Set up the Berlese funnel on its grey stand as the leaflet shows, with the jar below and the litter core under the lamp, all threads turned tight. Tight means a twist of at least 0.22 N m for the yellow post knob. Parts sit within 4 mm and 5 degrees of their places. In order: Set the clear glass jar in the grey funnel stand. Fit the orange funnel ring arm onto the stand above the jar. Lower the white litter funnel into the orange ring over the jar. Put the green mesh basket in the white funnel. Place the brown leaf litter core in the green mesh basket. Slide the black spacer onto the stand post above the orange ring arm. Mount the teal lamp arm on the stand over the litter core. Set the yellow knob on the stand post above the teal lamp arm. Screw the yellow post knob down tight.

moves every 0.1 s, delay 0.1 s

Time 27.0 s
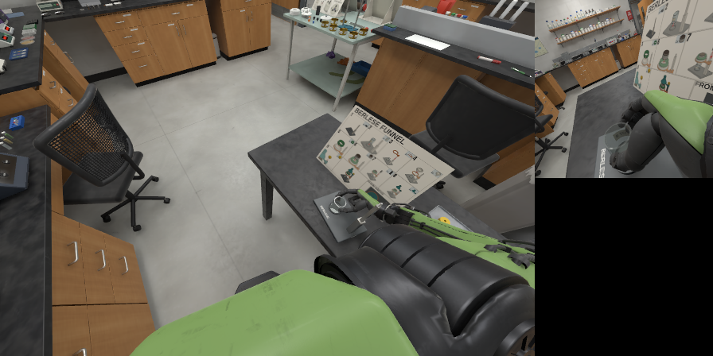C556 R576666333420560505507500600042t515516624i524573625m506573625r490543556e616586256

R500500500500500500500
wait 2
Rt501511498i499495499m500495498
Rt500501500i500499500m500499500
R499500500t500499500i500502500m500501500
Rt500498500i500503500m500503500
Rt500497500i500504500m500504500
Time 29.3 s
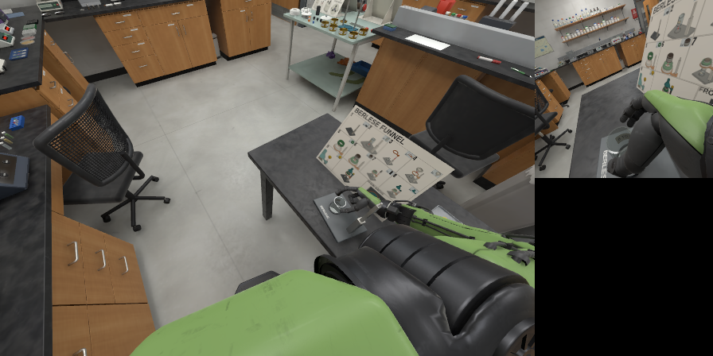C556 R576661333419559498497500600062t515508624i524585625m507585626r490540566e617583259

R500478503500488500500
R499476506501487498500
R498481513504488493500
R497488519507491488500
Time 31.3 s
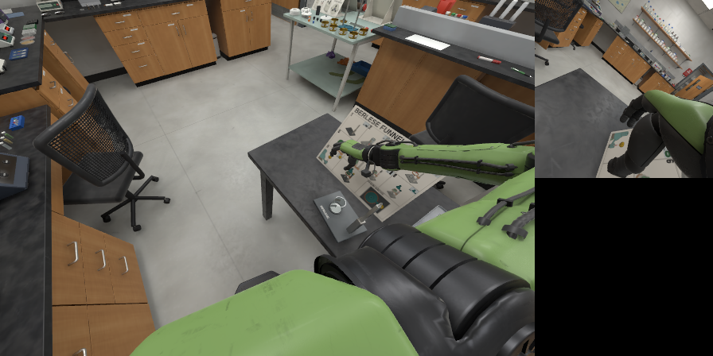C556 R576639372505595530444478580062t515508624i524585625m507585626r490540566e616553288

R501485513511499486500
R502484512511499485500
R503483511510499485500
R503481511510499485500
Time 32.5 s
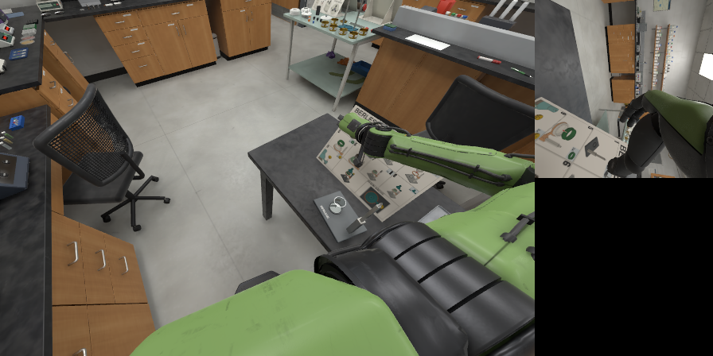C556 R583610387557552564430490571062t515508624i524585625m507585626r490540566e616564284

R503483508505500489500
R502488506503501492500
R500494503502501496500
hold
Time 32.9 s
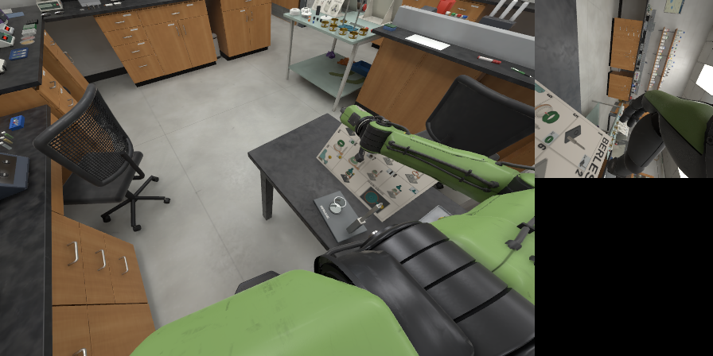C556 R584606389563543565430494571062t515508624i524585625m507585626r490540566e615571283

hold
R500499500
hold
hold
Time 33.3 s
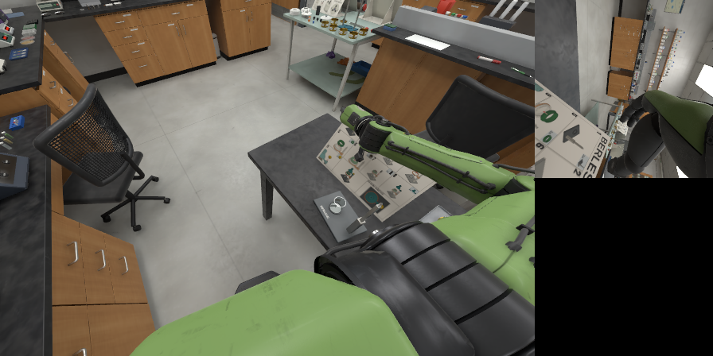C556 R584605389563543565430494571062t515508624i524585625m507585626r490540566e615571283

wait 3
R499500500
hold
hold
R499499500
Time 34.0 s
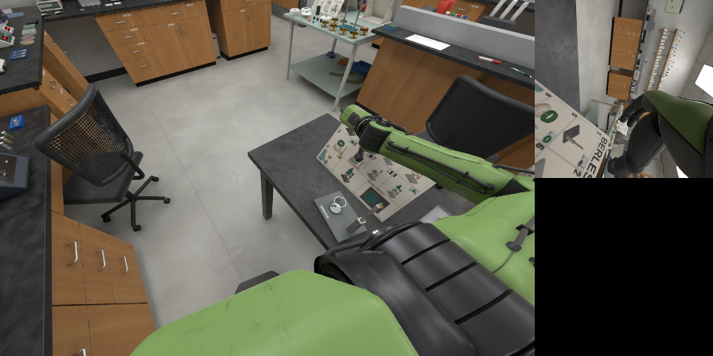C556 R584605389562543565430494571062t515508624i524585625m507585626r490540566e615571283

R500495500e500494500
R500489500e500488500
R499487500e500487500
R499491500e500492500
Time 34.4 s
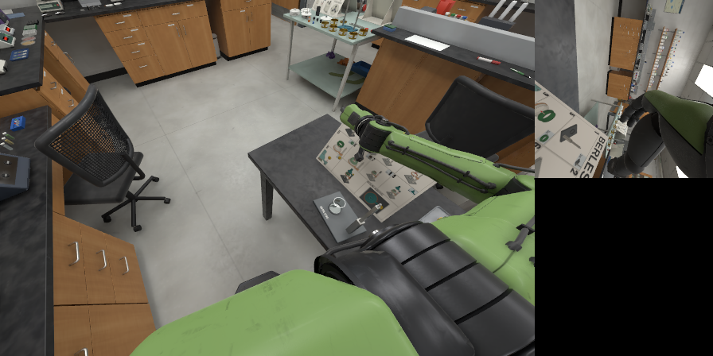C556 R584605389562543565430494571062t515508624i524585625m507585626r490540566e615571283

R500497500
hold
hold
hold
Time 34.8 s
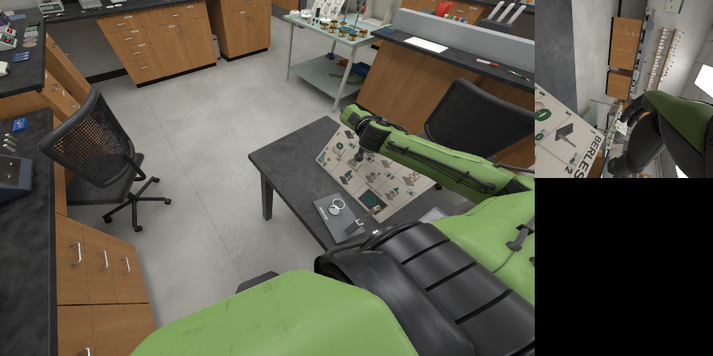C556 R584605389562543565430494571062t515508624i524585625m507585626r490540566e615571283

hold
B500500498
B500500491
B500500481
B500500471
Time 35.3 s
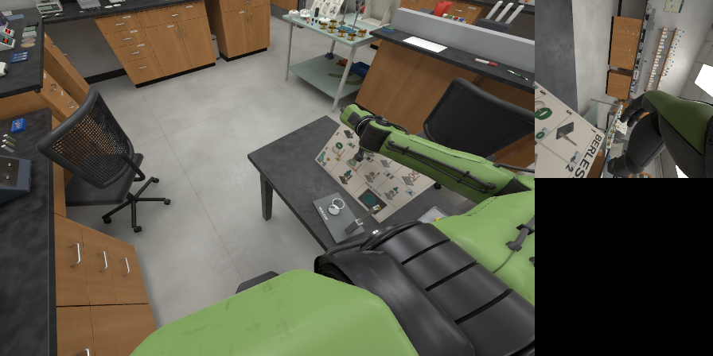C556 R584605389563543565430494571062t515508624i524585625m507585625r490540566e615571283

B500500462
R501500499 B500500453
B500500445
B500500438
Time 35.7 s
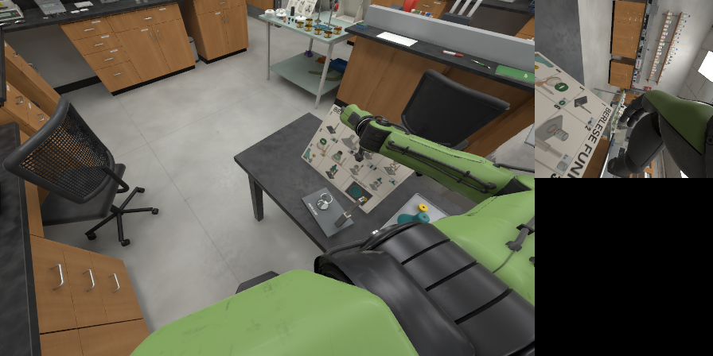C556 R584605389563543565430494571062t515508624i524585625m507585626r490540566e615570283

B500500433
B500500428
R501499500 B500500424
B500500421
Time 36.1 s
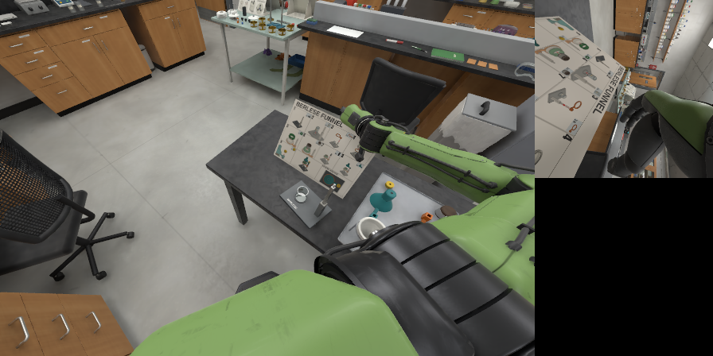C556 R584605389562543565430494571062t515508624i524585625m507585625r490540566e615570283

B500500420
B500500420
B500500421
B500500424
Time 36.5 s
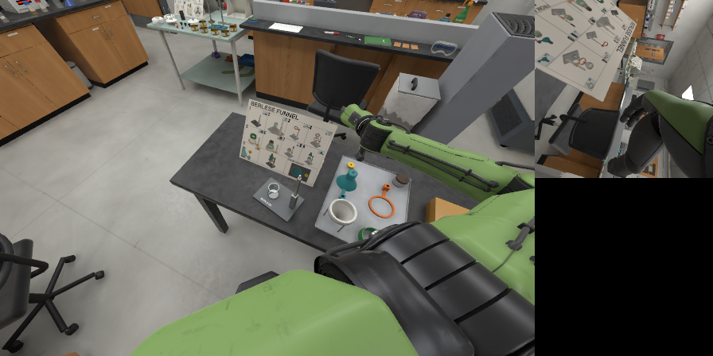C556 R584605389562543565430494571062t515508624i524585625m507585626r490540566e615570284

R499500499 B500500428
B500500433
B500500439
B500500446
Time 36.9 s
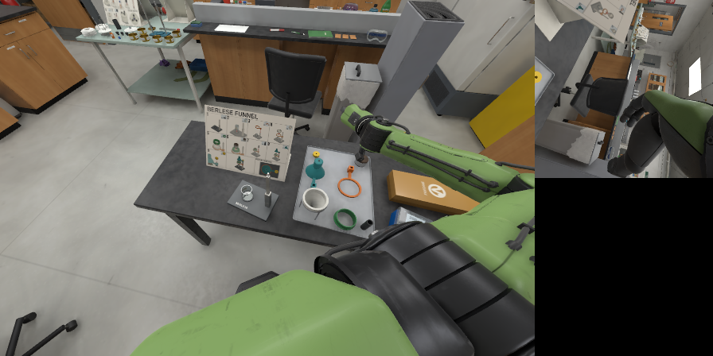C556 R584605389562543565430494571062t515508624i524585625m507585626r490540566e616570281

B500500454
R499500500 B500500462
B500500471
R499500500 B500500481
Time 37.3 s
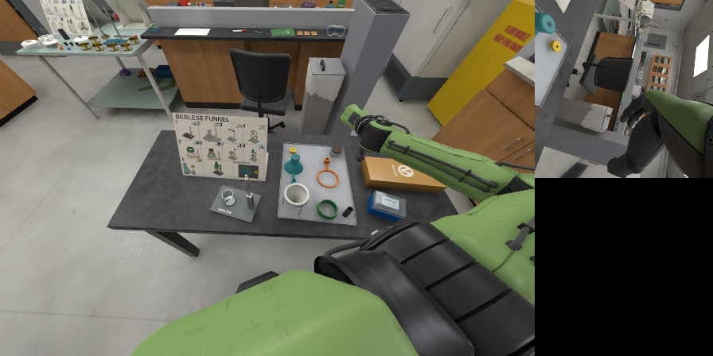C556 R584605389562543565430494571062t515508624i524585625m507585626r490540566e615570284

B500500491
R498499500
hold
R499500500
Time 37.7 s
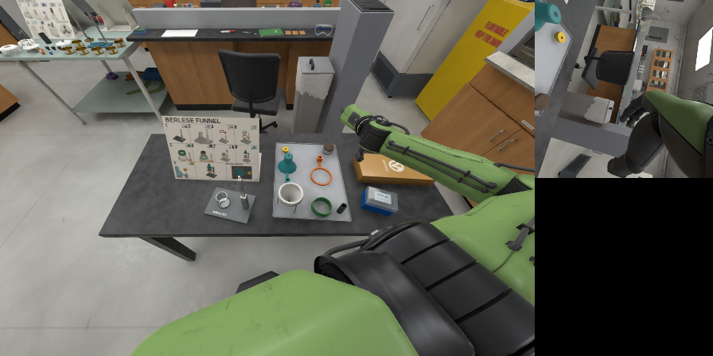C556 R584605389562543565430494571062t515508624i524585625m507585625r490540566e615571283

hold
hold
R499507501500502504500t500502500i500498500m500498500
R498516503501504508500t500505500i500495500m500495500
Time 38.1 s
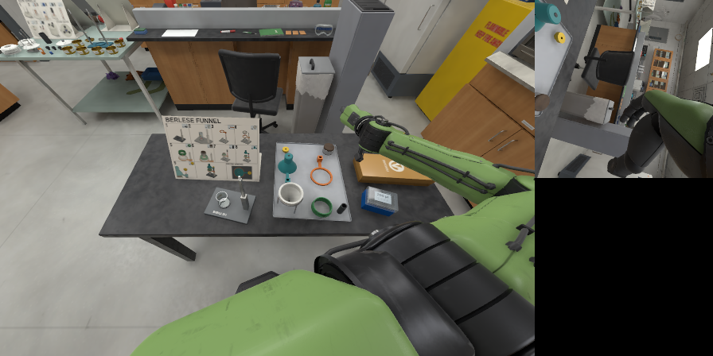C556 R584607389562544565431492572061t515509624i524584625m507585626r490540566e614574283

R497524505500506511500t500505500i500495500
R495527507500508513500t500505500i500495500m500495500
R494530508499509514500t500504500m500496500
R493531509497510514500t500505500i500497500m500497499r500500499
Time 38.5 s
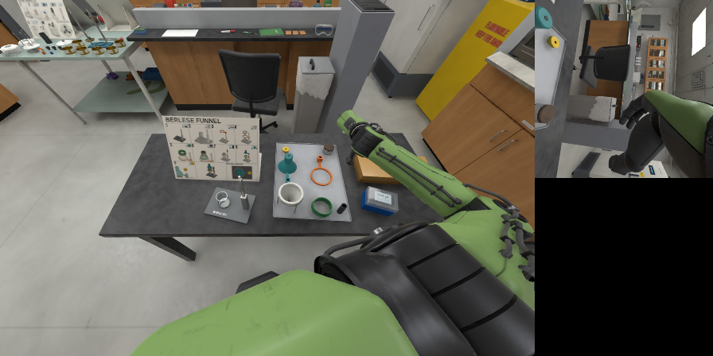C556 R582617391560555558440482578050t515514624i524579625m507580626r490540566e604595281

R493532509496511514500t500502500i500499500m500499500r501500500
R493532510495511513500t500505500i499497500m500496500r500500499
R493532510495511513500t500499500i499500500m500500501r500500501
R492532510494511513500t500499500i500501500
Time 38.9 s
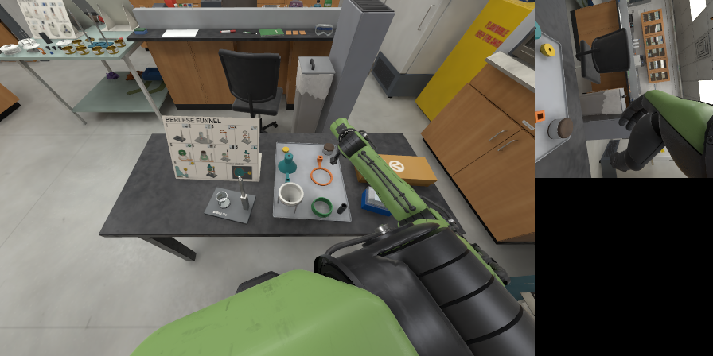C556 R579632395556570545459477588043t515518624i523576625m507576625r490540565e590609285

R492531511493511512500m500502500
R492531511493511512500
R492532511492511511500
R493532510492511511500
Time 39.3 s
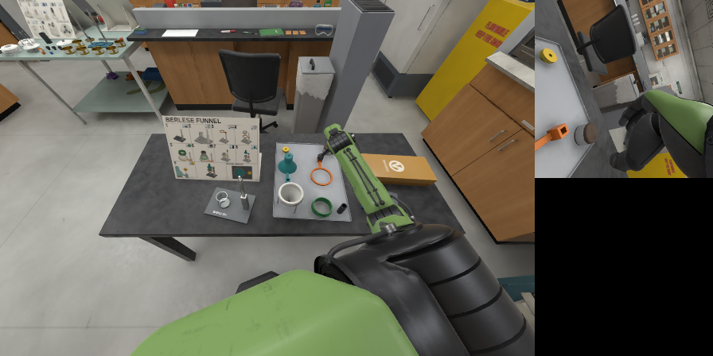C556 R575649399546585525481482597046t515517624i524578625m507578626r490540567e576614293

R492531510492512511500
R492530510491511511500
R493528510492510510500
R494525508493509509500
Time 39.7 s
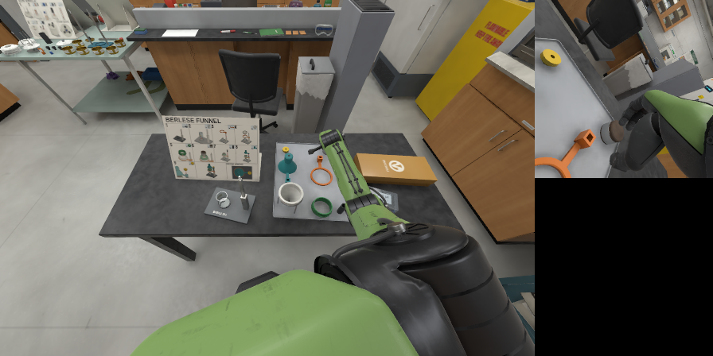C556 R571661403536593508498492600046t515517624i524578625m507578626r490540567e564613303

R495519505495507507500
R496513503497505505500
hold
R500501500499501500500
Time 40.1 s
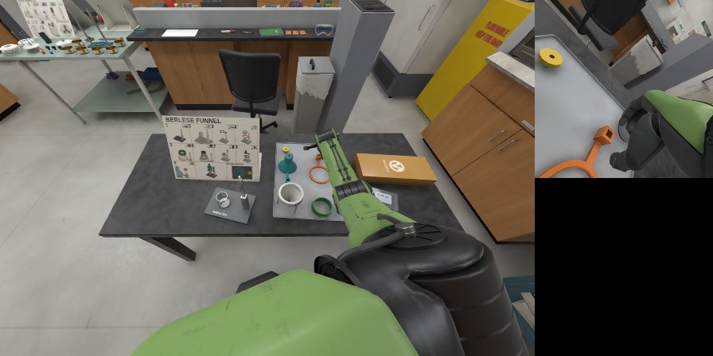C556 R569669404528596498508499600046t515517624i524578625m507578626r490540567e559610308

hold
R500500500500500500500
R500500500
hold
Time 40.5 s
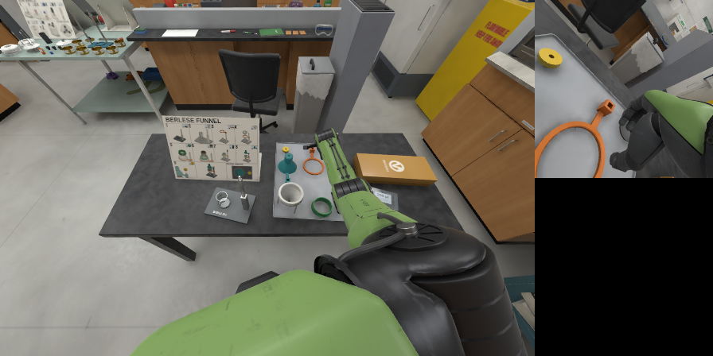C556 R569669404528596498508500600046t515517624i524578625m507578626r490540567e559610309

R500493505
R500483512501499499500
R501473518501498498500
R502467522501497498500
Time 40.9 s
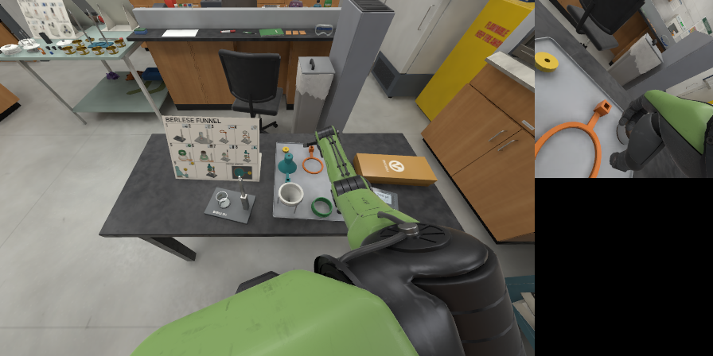C556 R569662409529596499507499600046t515517624i524578625m507578626r490540567e558606312

R502468521501497498500
R502475515
R501486508500499499500
R501494503
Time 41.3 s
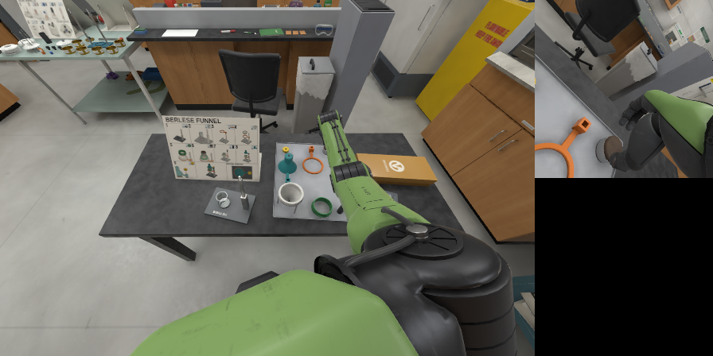C556 R570652416531595501504498600046t515517624i524578625m507578626r490540567e556599318

hold
R500500500
hold
B500500506
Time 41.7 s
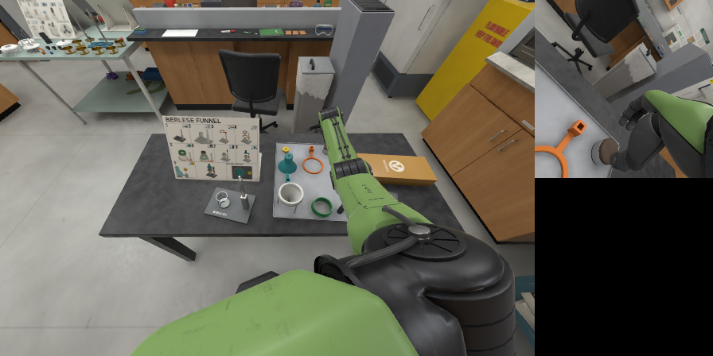C556 R570652416531595501504498600046t515517624i524578625m507578626r490540567e556599318

B500500519
R498500500 B500500532
B500500534
B500500522
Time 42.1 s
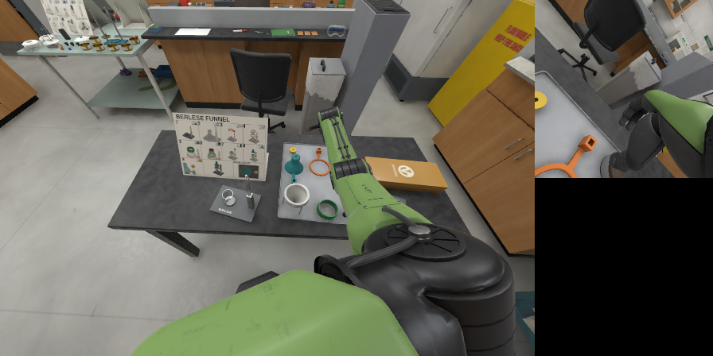C556 R570652416531595501503498600046t515517624i524578625m507578626r490540567e556599318

R502500499
hold
hold
hold
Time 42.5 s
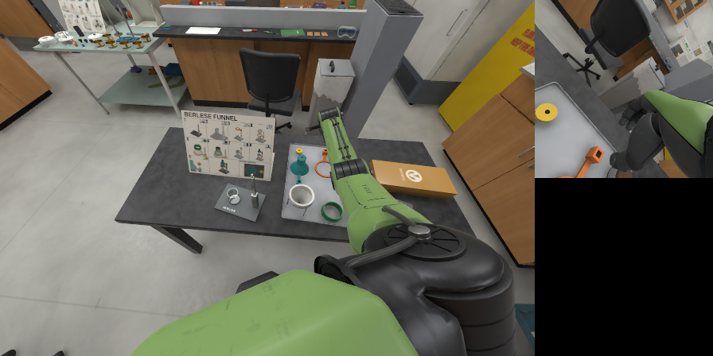C556 R570652416531595501504498600046t515517624i524578625m507578626r490540567e556599318

hold
hold
hold
R500501500
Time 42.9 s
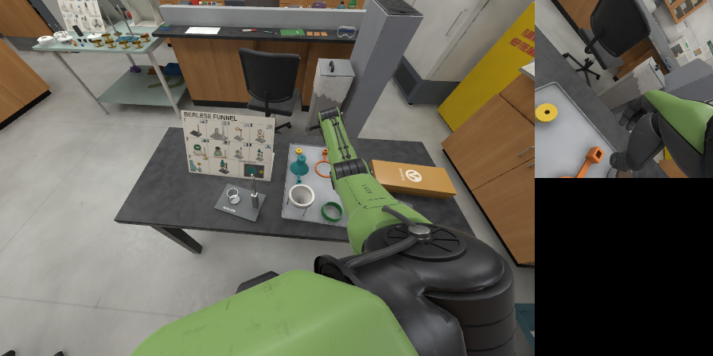C556 R570652416531595501504498600046t515517624i524578625m507578626r490540567e556599318

R500505500e500506500
R499513500e500514500
R500521500e500520500
R500526500e499521500
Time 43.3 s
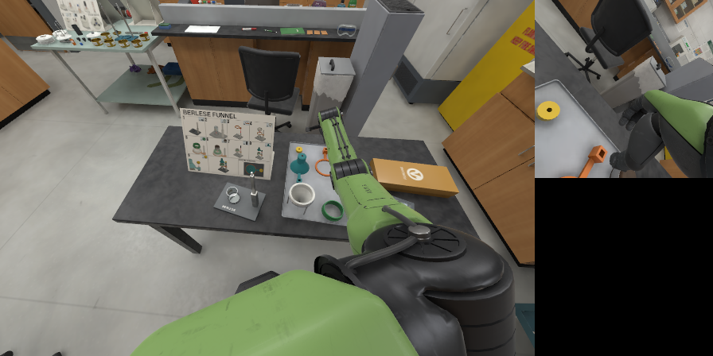C556 R570652416531595501504498600046t515517624i524578625m507578626r490540567e556599318

R500526500e499521500
R499523500e500521500
R499519500e500521500
R500513500e501520500
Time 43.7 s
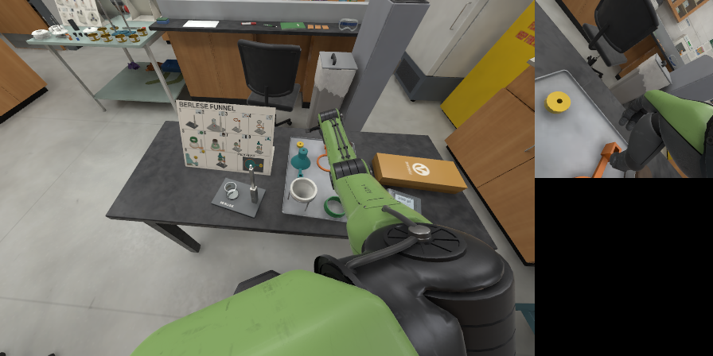C556 R570653416531595501503498600046t515517624i524578625m507578626r490540567e556598318

Re501511500
hold
hold
hold
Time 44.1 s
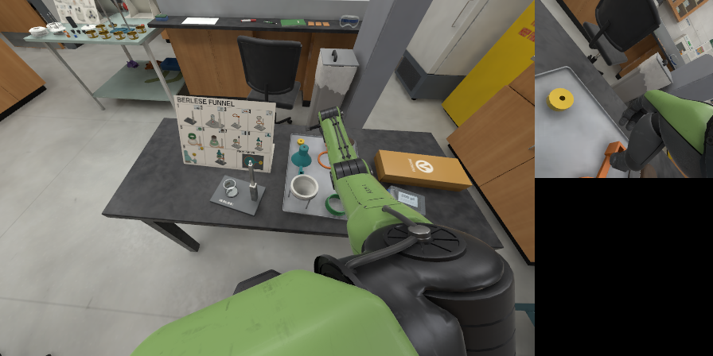C556 R570651416531595501504498600046t515517624i524578625m507578626r490540567e556599318

hold
R509498501499504501500
R518496501499507502500
R520500500499508502500
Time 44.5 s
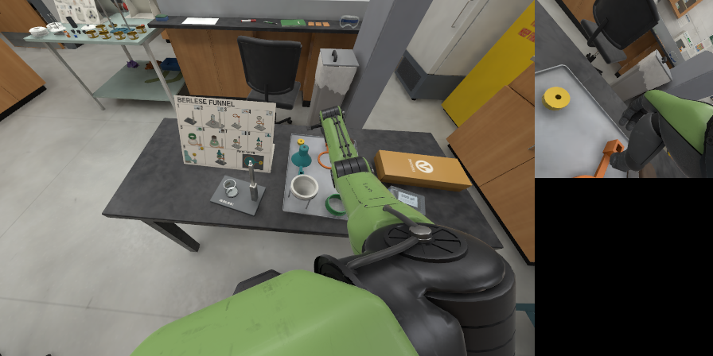C556 R575651416529596498510499599046t515517624i524578625m507578626r490540567e557597320

R516505498499507502500
R509505498
R503501499
R500500499500500500500
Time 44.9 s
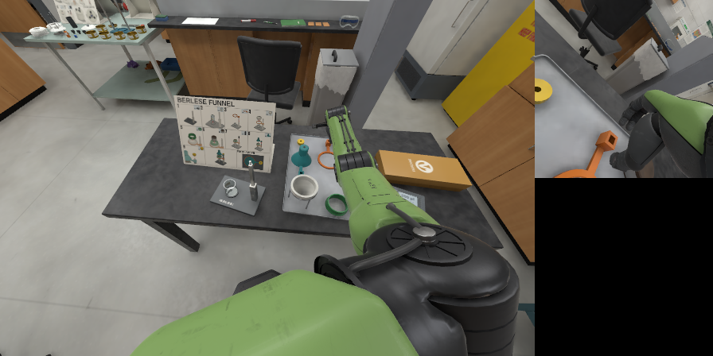C556 R578652416528596496515500599046t515517624i524578625m507578626r490540567e558595321

hold
R500500500
hold
R499503501
R499511502500499501500
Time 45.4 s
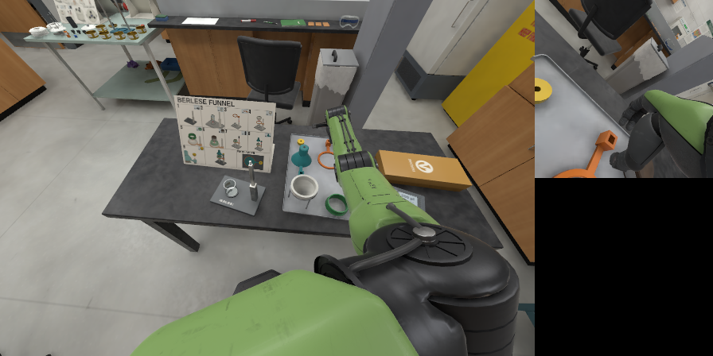C556 R578653416527596496515500599046t515517624i524578625m507578626r490540567e558594321

R499515503500498501500
R499515502500498501500
R500513500501499501500
R500511499501499501500
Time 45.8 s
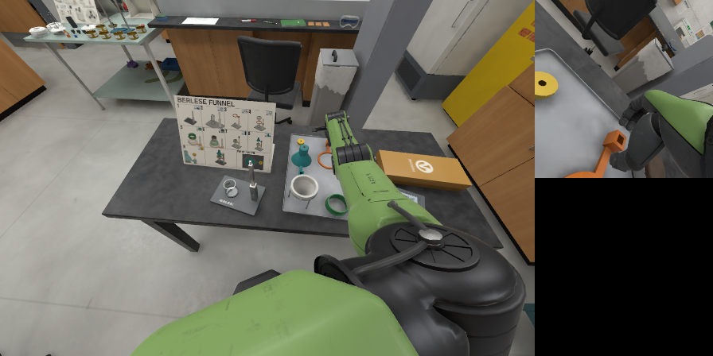C556 R578659416526597497513500599046t515517624i524578625m507578626r490540567e556590324

R500507499
hold
R500501500
Rt500505500i500496500m500495500
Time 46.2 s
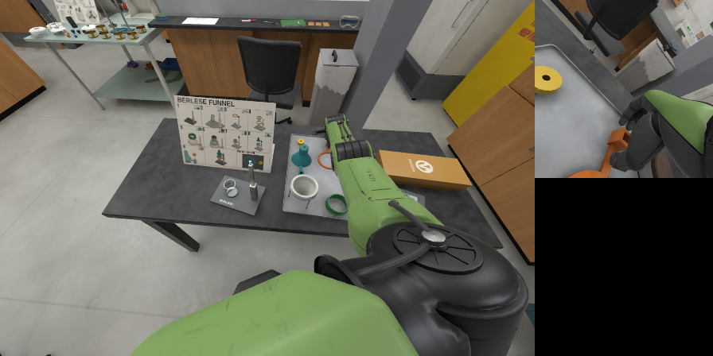C556 R578661416525597497512500599046t515517624i524577625m507578626r490540567e555588326

Ri500495500
Rt500505500i500495500m500494500
Rt500504500i500495500m500494500
Rt500504500i500495500m500494500
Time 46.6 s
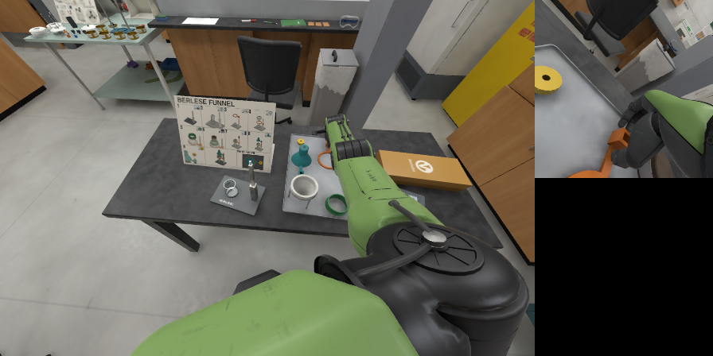C556 R578661416525597497512500599034t515522624i524572625m507571626r490540567e555588326

Rt500504500i500495500m500494500
Rt500504500i500495500m500494500
Rt500505500i500495500m500494500
Rt500505500i500495500m500500499
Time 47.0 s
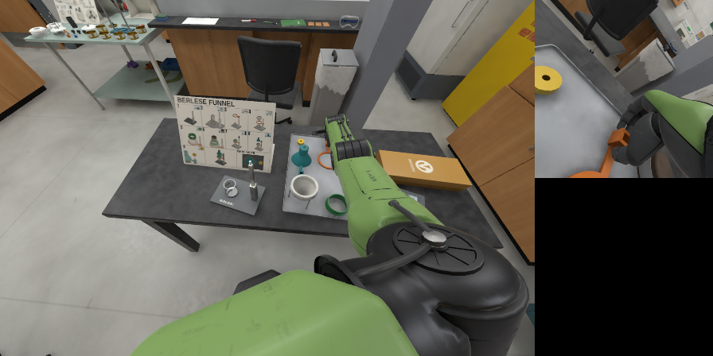C556 R578661416525597497512500599022t515527625i524565625m507564626r490540567e555588326

Rt500501500i500495500
Rt500502499i500499500m500497499
Rt501516495i499493497m499490497r500500498
Rt503530489i498487495m499484494r500500497
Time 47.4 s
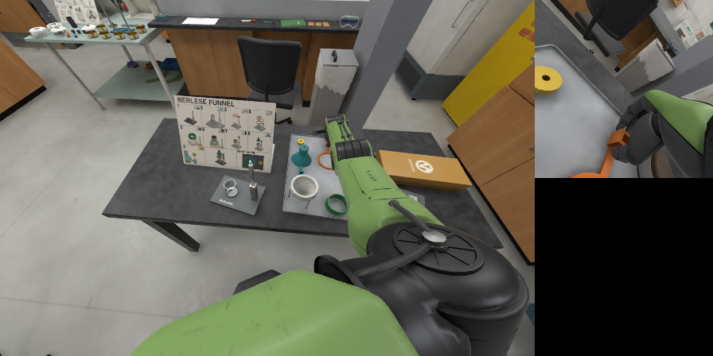C556 R578661416525597497512500599019t515528624i524563625m506562625r490540565e555588326

Rt504538483i497482493m499482491r500500497
Rm499482492r500500497
Rr500500497
Rt504536484r500500497
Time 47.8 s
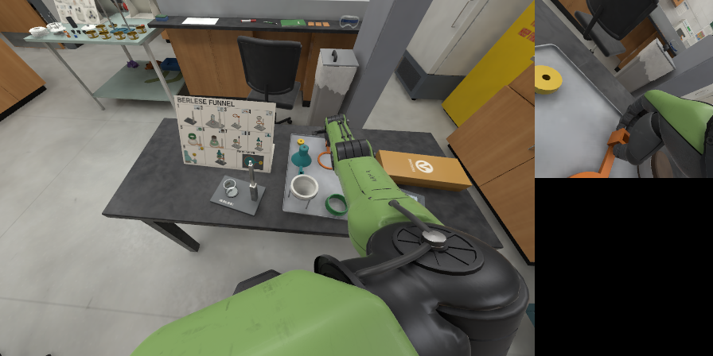C556 R578661416525597497512500599018t515530624i523563625m507562625r490540562e555588326

Rm499481491r500500497
hold
R500499500r500501497
R500496500500501500500
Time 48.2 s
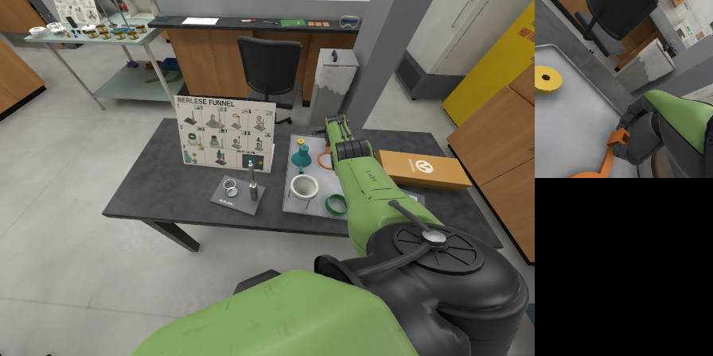C556 R578661416525597497512500599018t516529624i524562625m510562625r490541558e555588325

R500493501500502500500
R500489500500502500500r500501498
R500486500500502500500
R499486500500502500500
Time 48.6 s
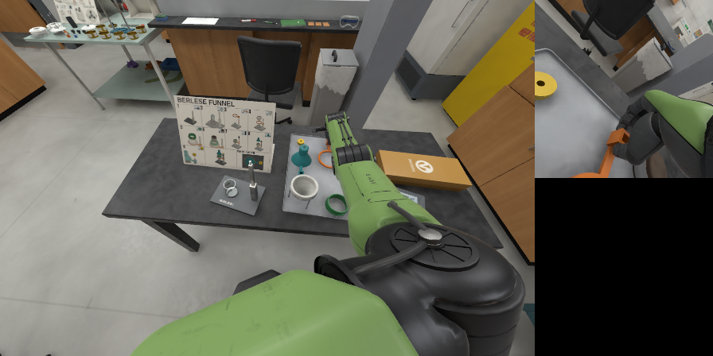C556 R578657416525597497515500599018t516529624i524562625m510562625r490542556e556592323

R499487499
R500492499499501500500
hold
R499499500500500500500
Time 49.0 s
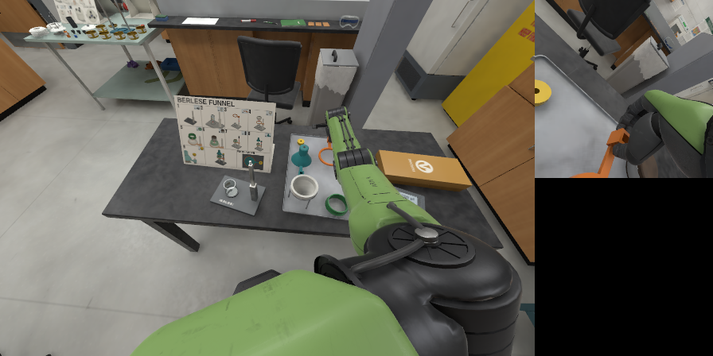C556 R578654416525597496517500599018t516529624i524562625m510562625r490542556e557593322

hold
hold
hold
R500495500e500495501
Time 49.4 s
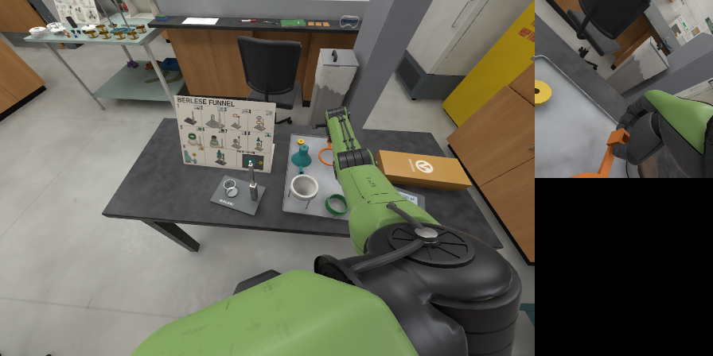C556 R578654416525597496516500599018t516529624i524562625m510562625r490542556e557593322

R500488500t505536483i498484494m496481490r500501500e500488501
R500480500e500482500
R499475500e501480500
R499474499e501480499
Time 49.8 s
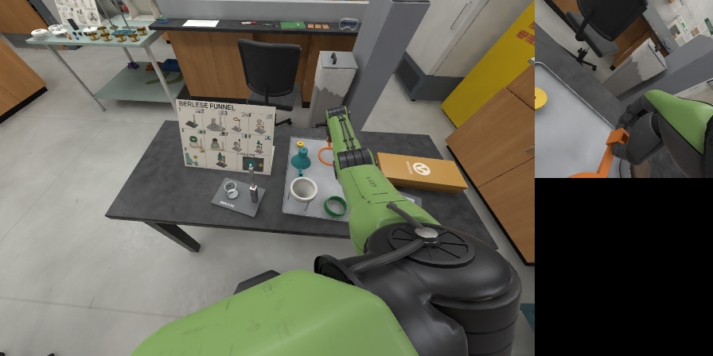C556 R578653417526597496516500599018t517529624i525562625m511562625r490543556e558593322

R500476499e501479500
R500477500e500478500
R500478500i496485494m494480490e500479501
R500479499e500479500
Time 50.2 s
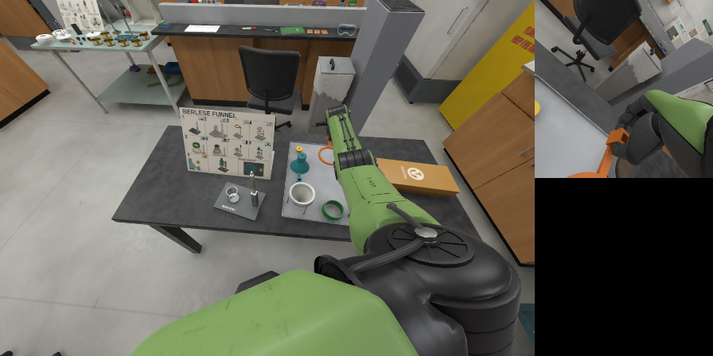C556 R578652416526597496517500599018t517529624i525562625m508561625r490543556e558595322

R500479499e500478500
R500480500m498482491e499477501
R499485500e498477502
R499492500t502536484i498483494m500484492e498487501
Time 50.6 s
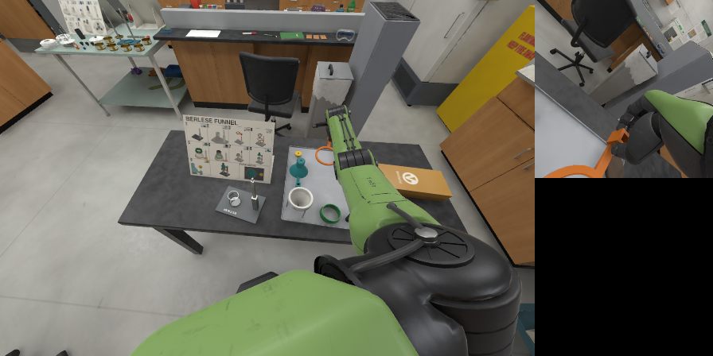C556 R578654416525597496516500599017t518529624i524563625m503560624r490543556e557594322

Re499496500
hold
Rt500536484
hold
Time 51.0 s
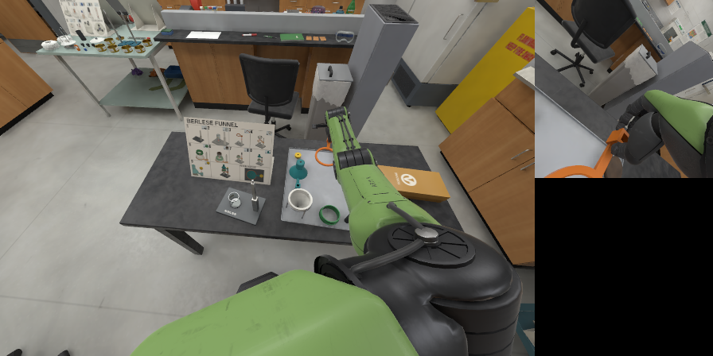C556 R578654416525597496516500599018t518529624i525563625m505560625r490543556e557593322

hold
B500500509
B500500524
R498499500 B500500538
